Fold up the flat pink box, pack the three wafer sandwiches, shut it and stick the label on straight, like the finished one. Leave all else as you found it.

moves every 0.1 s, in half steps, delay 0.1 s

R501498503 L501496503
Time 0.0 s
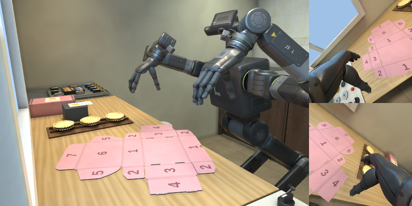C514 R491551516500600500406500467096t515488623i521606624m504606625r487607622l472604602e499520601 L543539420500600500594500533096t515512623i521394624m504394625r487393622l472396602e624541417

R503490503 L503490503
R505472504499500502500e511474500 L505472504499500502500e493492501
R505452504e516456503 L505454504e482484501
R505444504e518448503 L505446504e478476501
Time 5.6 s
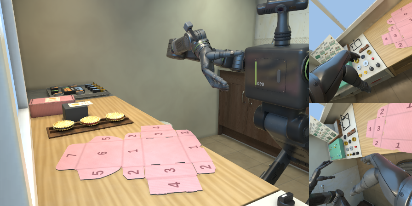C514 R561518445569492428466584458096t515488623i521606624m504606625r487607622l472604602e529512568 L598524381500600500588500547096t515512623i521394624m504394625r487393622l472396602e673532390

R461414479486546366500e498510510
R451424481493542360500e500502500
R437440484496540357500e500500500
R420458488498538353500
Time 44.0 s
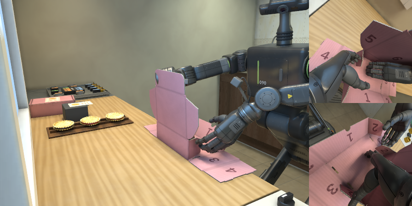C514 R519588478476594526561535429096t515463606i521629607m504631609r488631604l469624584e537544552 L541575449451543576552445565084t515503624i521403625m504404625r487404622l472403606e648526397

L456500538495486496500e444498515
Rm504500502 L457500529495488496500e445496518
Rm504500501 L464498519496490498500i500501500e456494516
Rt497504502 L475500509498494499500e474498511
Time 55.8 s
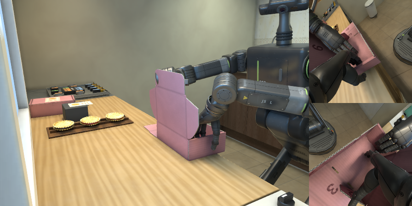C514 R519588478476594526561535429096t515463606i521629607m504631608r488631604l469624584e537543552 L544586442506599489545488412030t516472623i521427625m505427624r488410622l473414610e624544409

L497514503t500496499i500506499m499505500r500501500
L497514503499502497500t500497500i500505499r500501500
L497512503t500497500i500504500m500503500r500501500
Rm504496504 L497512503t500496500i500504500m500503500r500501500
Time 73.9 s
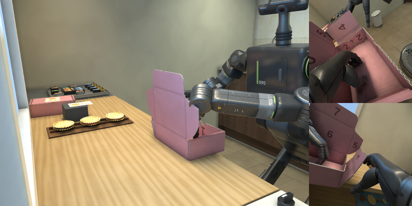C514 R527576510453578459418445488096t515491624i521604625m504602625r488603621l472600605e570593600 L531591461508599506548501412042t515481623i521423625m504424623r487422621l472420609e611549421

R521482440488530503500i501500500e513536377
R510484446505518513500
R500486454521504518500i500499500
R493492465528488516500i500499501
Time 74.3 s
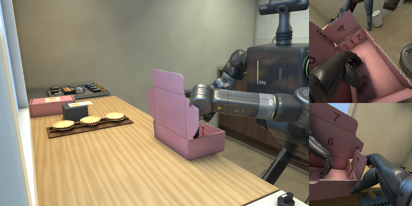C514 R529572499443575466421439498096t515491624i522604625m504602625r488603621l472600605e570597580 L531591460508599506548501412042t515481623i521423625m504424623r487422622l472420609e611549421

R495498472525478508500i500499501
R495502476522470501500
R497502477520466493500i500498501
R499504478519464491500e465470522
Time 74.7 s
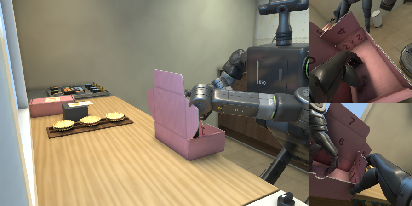C514 R528572494447579468425440474096t515491624i521603625m504602625r488603621l472600605e565593581 L531591461508599506548501412042t515481623i521423625m504424623r487422621l472420609e611549421

R501506478518466488500e464468517
R498510480520468484500
R497512481521470481500
R495512481522472479500i502500500
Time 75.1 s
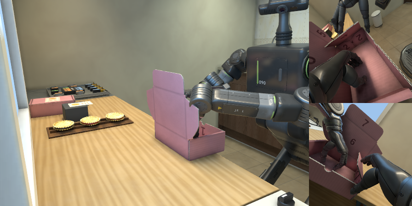C514 R528574491462587469427452451096t515491624i520602626m504602625r488603621l472600605e558587583 L531591461508599506548501412042t515481623i521423625m504424623r487422621l472420609e611549421

R496512483523474477500
R495514487524478475500
R495516491524480473500i502500500
R496516494522484475500
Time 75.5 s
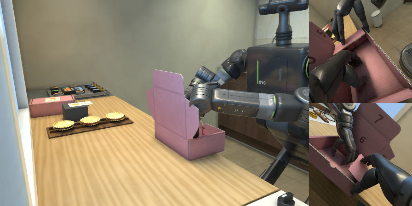C514 R528577489481596479430472434096t515491624i521602625m504602625r488603621l472600605e552581580 L531591461508599506548501412042t515481623i521423625m504424623r487422621l472420609e611549421

R495514496518490479500t500501500
R496510498511494485500i499501500
R496506498506498492500
Ri499500500
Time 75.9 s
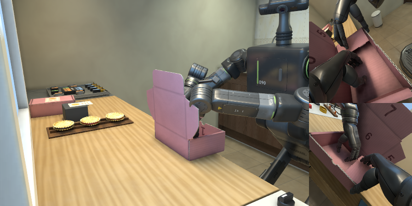C514 R528578489492599487432485428096t516491624i522603625m504602625r488604621l472600605e550579578 L531591461508599506548501412042t515481623i521423625m504424623r487422621l472420609e611549421

hold
R500504500r499499501
hold
Rt499501500
R499506493502504494500r499498501
R497510481505514489500
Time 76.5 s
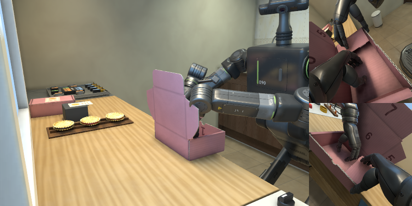C514 R528578489493599487431486429095t515492624i521602625m504602625r488604621l472600605e550579577 L531591461508599506548501412042t515481623i521423625m504424623r487422621l472420609e611549421

R498514473506522481500t500500501
R500516470506526476500r499497501
R499518471505526472500
R499520476506526470500t502504501i500499500m500499500l500501500
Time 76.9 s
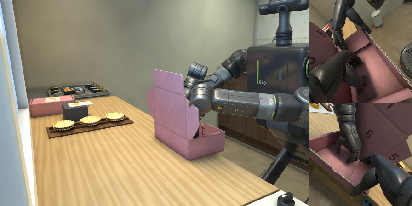C514 R529580484505599491420498439096t512485622i521602625m504602625r488605621l472600605e550578568 L531591461508600506548501412042t515481623i521423625m504424623r487422621l472420609e611549421

R498520488504520469500t503511503i500496501m500497500r500492500l500497502 L508528497
R498520504503504473500t503511504
R499518523502482479500
R500514537505456489500t503509503
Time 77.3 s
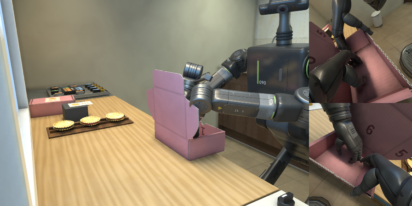C514 R530582484521598493421513440096t516488623i521598626m504599625r488597621l476599605e550578565 L531591460508599506548501412042t515480623i521423625m504423624r487422622l472420609e611549421

R496512546504440495500
R488510547501432498500
R483508540500436500500t497508502i500495500m500496500r499496500l497495503
R478508530502448505500t498508502
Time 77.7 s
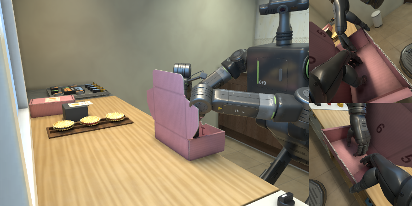C514 R530583492522597504454514412089t519494625i521597627m504598625r488596621l476598605e548576573 L531591460508599506548501412042t515480623i521423625m504423624r487422621l472420609e611549421

R473510521502456510500t497509502i500495500m500496500
R471512518503462512500t495510502
R470512513503464514500t494511502i500498500r500498500l497500500
R471510512504466517500t498508501i500497500m500498500r500500501
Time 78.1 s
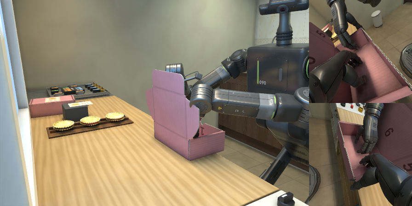C514 R525584495511599511480513403076t516503627i521592627m504595625r488593621l476596606e546573575 L531591461508599506548501412042t515480623i521423625m504424624r487422622l472420609e611549421

R474510511503466514500m500498500r499498500
R476506509502464512500t499503500i500498500m500498500l498495502
R477504508501464507500t500502499i500498500m500498500r499498500l499507496
R478502506500462504500m500498500r499497501l500499501
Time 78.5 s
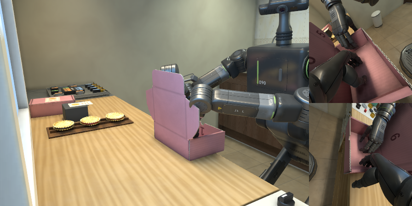C514 R521585497500599513505513401067t515508627i521589626m504592625r489594621l473597606e544570576 L531591461508599506548501412042t515480623i521423625m504424624r487422622l472420609e611549421

R481500505501462503500t500502499i500498500m500498500l500494503
R481500505502462501500t500502499i500497499m500497500r499498500l500505497
R483502504502464501500t500503499m500496500l500499500
R486502503502468501500t500503500i500496500m500495500l500499501
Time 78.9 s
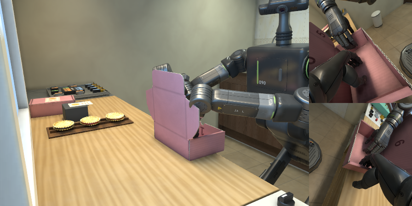C514 R517585497496599513531513406063t516511626i521588626m505591625r488593621l473598605e542567573 L531591461508599506548501412042t515480623i521423625m504424624r487422621l472420609e611549421

R489502500502478501500t500505499i500493500m500493500r499498500l499498501
R494504498502488501500t500505499i499492500m500492500r499498500l499499501
R498506495501494503500r500498500l500501500
R501508494501496503500t500506498i499488499m499490499r500498500
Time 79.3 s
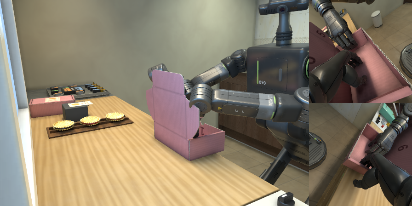C514 R517585496495599512542513410054t516517625i521585626m505587625r487591621l472594607e541565570 L531591461508599506548501412042t515480623i521423625m504424624r487422621l472420609e611549421

R499508491t500506499i500488499m499490499r500498500l500499500
R499508491502498501500t500506499i500488499m500490499r500498500l500501500
R499508493t500506499i500489499m500491500r500498500l500494502
R501508494502498501500t500506499i499490499m500492500r500498500l500494502
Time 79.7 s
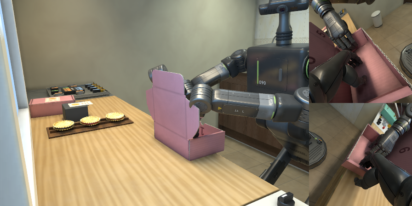C514 R517586494494599512544513411038t516524623i521576625m504577625r488588621l473594607e541565568 L531591461508599506548501412042t515480623i521423625m504424624r487422621l472420609e611549421

R499510493t500505499i499491499m500493500r500498500
R499510491502498501500t500504499i499492499m500494499r500498500
R499510493t500504500i500493500m500495500r500498500l500499500
R501510494501498503500i500494500m500496500r500498500
